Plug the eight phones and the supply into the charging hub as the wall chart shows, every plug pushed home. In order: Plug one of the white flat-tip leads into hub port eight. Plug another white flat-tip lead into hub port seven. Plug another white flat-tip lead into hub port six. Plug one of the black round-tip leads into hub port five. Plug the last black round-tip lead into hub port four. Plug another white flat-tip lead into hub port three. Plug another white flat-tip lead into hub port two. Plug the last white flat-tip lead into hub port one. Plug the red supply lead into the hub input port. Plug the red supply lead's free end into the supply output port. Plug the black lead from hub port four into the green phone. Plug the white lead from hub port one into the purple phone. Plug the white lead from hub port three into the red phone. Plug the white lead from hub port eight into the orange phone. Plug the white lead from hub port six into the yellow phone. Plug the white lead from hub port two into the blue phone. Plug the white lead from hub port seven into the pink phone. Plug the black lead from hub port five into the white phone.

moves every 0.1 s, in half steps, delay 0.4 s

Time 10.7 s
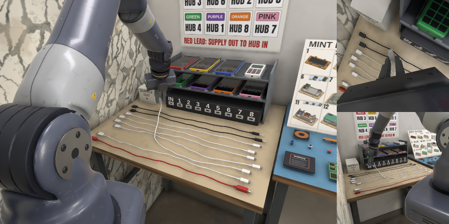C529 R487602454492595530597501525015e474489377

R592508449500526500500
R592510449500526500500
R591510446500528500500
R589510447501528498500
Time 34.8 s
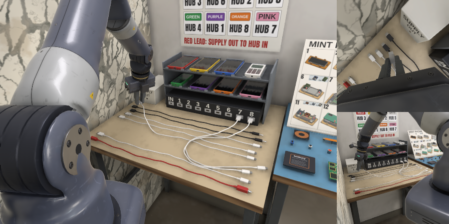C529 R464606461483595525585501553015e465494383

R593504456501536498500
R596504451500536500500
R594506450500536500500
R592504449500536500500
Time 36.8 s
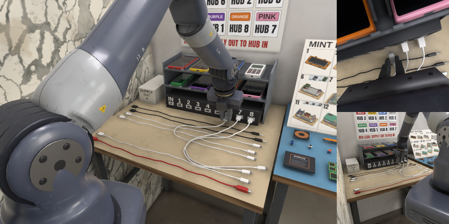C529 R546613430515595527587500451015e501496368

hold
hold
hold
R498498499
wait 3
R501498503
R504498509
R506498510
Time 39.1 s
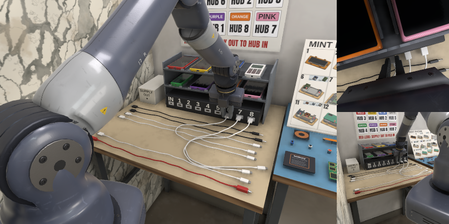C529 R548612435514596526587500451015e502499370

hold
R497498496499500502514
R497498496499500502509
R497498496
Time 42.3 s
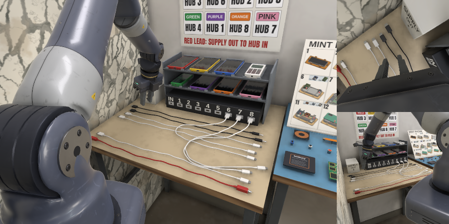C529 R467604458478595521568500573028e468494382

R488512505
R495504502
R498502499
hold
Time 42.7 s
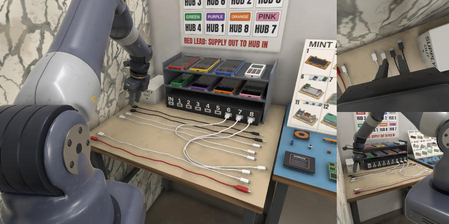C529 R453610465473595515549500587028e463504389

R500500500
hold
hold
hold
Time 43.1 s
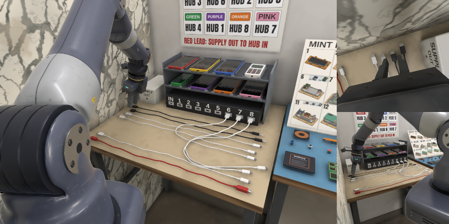C529 R452611466473595515549500587028e462505390

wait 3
R502498496
hold
R501498498
hold
R501500498500500500496
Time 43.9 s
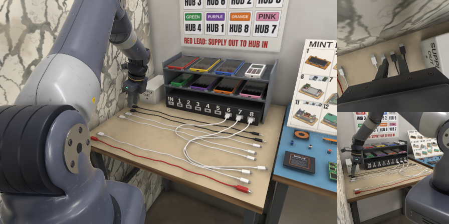C529 R452611466473595515549500587028e462505390

R501512498
R501522498
R499524497
R499520497
R499518497
R501516498
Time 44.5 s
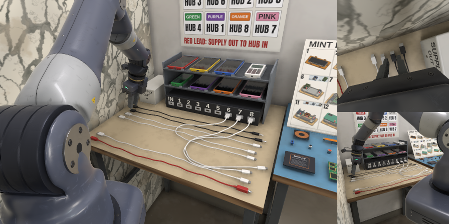C529 R452612466473595515549500587024e462505390

hold
R501504498
hold
R501504498500500500477
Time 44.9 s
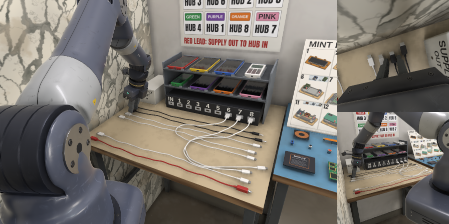C529 R452618466473595515549500587024e462509392

hold
hold
hold
hold
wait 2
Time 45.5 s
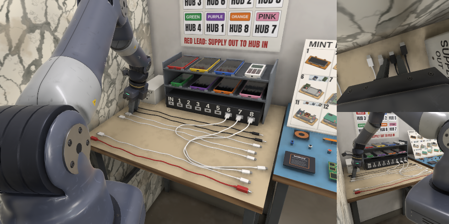C529 R452618466473595515549500587023e462509392

hold
R499484493498504499500
R501460494498510499500
R505436494500520500500
R509432491500530500500
R515432488500536500500
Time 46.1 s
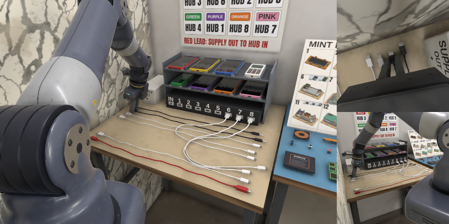C529 R453618466473595516549500587015e463509392

R522442484500536500500
R535454480500536500500
R544468476500536500500
R554480470500536500500
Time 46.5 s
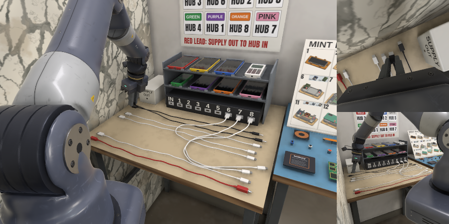C529 R453607465476595519561500579015e462500387

R563492465500536500500
R567498463500536500500
R570500462500536500500
R571502463501536498500
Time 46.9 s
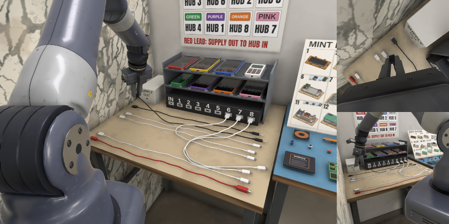C529 R460597461481595525580500560015e463490380

R573506464498536499500
R578508464498536499500
R579512465500536500500
R582518464501536498500
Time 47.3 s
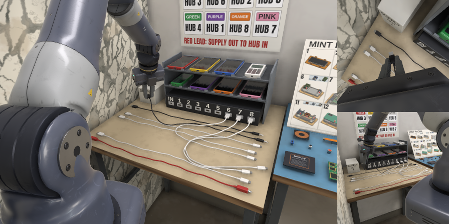C529 R475596453488595529593501535015e469484375

R585520463501536498500
R589522463500536500500
R588524465498536499500
R590526466498536499500
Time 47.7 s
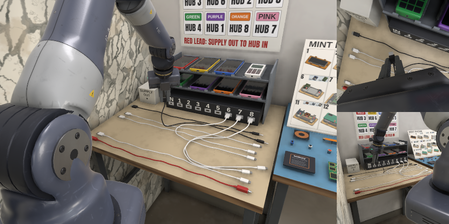C529 R491598446497595531600501509015e475483372

R590526466501536498500
R592528467501536498500
R585528472501532498500
R566524490500522500500
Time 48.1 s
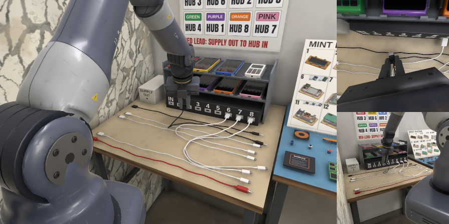C529 R511604439505595530598501481015e484485370

R541518508500512500500
R522508514
R511500510501502498500
R503498506
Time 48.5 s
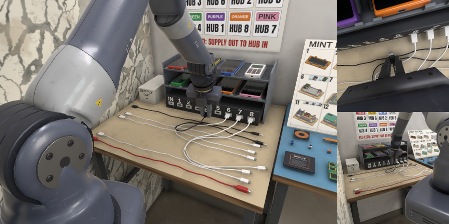C529 R530610432513595528590500457015e493490369

R501500503
R501498503
hold
hold
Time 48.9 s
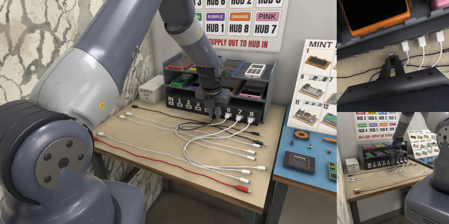C529 R536612435515595527587500452015e496495371

hold
hold
hold
hold
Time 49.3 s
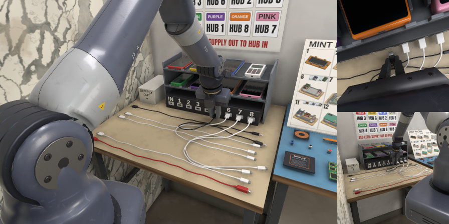C529 R537612435515595527587500452015e496495371

hold
hold
hold
hold
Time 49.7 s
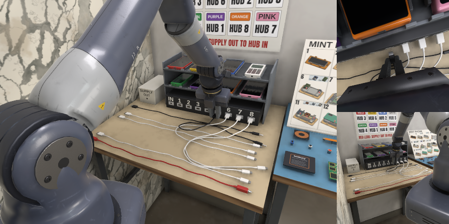C529 R537612435515595527587500452015e496495371

hold
hold
hold
R503500504
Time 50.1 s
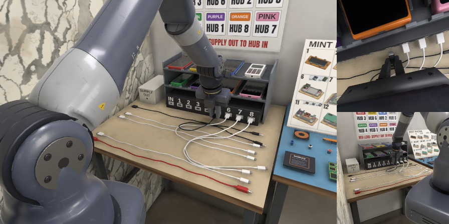C529 R537612435515595527587500452015e496495371

R506500510
R506498510
R505498507
R505498507
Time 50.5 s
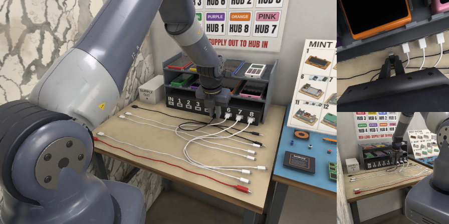C529 R537612435515595527587500452015e496495371

R505500507
R506498510
R507498513
R509498514
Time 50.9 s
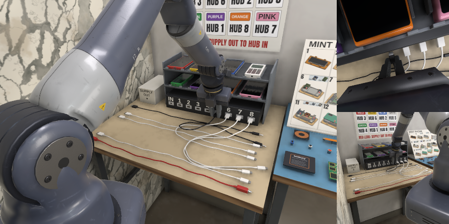C529 R538612438515595527587500452015e497497372

R510500516
hold
hold
R503500504
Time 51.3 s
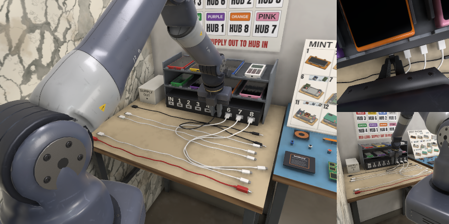C529 R539612439514595526587500452015e497498373

R499498497
R498498495
hold
hold
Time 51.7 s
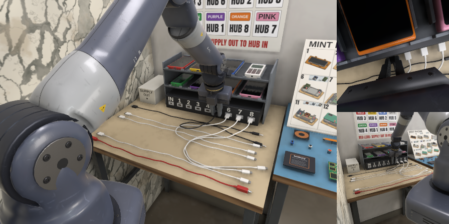C529 R539612440514596526587500452015e497499373

R497498496500500500514
R497498496500500500509
R499498497
hold
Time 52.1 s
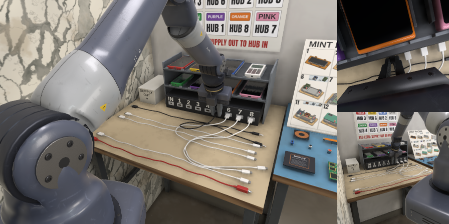C529 R539612440515595528588500452015e497498373

R499496497
R493478487500498500500
R486458479500494500500
R476448472500482500500
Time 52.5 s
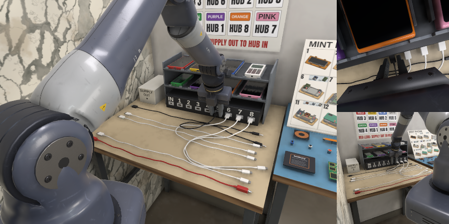C529 R539612439515595528588500452024e497498373

R465450473499470502504
R449464485500464500500
R435480500500464500500
R424492512500464500500
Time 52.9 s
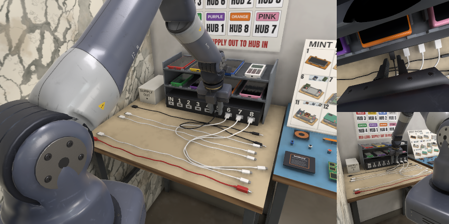C529 R537608437515595528589500453024e496493371

R420498519500464500500
R419502521499464502500
R418500523499464502500
R420500524500464500500
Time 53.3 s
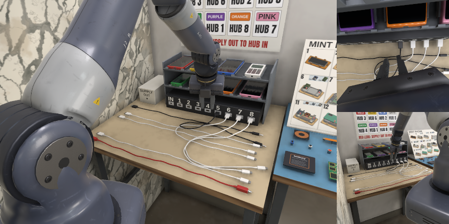C529 R527600434507595530597500476024e491485366

R420502528500464500500
R425504531499466502500
R425504535501464503500
R428504539502464501500
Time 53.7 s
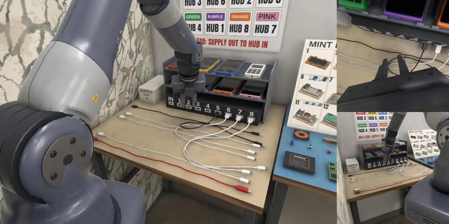C529 R507601439498595531600500507028e482484369

R431504541500464500500
R434504544500464500500
R435506547502464501500
R436506550502464501500
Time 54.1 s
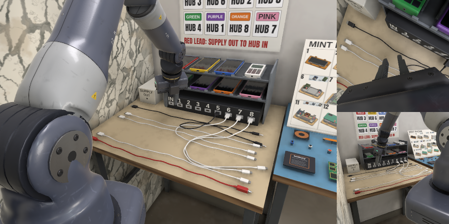C529 R492601446490595529595500530028e478486373

R438506554500464500500
R440508554500464500500
R441508553501464503500
R440510550501464503500
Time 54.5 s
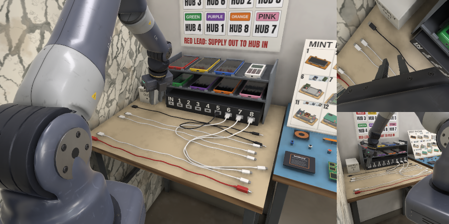C529 R476603457482595525582500558028e471493381

R445516546500466500500
R457522531500474500500
R468526517502484501500
R482518509502492501500
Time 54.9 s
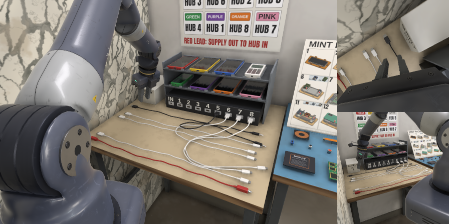C529 R462605469476595519563501578028e466504389

R491508504
R497502501
R498500499
hold
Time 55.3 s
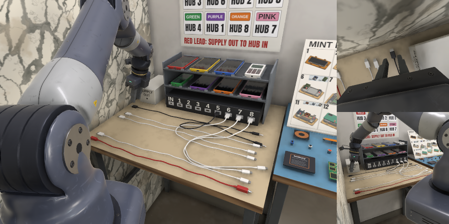C529 R454610474473595515549501587028e463511393

hold
hold
R501512498500502500496
R501524498
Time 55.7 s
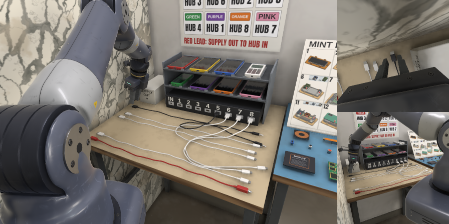C529 R453611475473595514548500588028e462513394

R499526497
R499520497
R501518498
R501516498
hold
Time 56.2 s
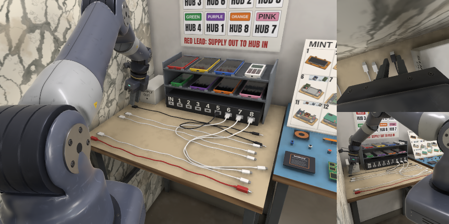C529 R453614475473595515549501587024e462515394

hold
hold
R501504498500500500476
hold
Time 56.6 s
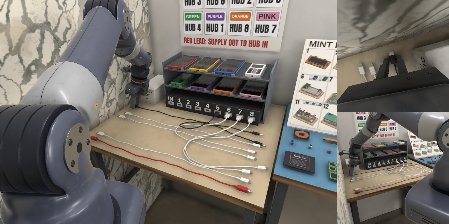C529 R453618475473595515549500587024e462517395

hold
hold
hold
hold
R499484493499506502500
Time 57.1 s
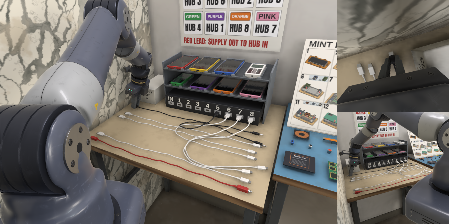C529 R453618476473595516549500587015e462517395

R498462490500512500500
R503438490500520500500
R505432487498530499500
R511436483498534499500
R516440479500536500500
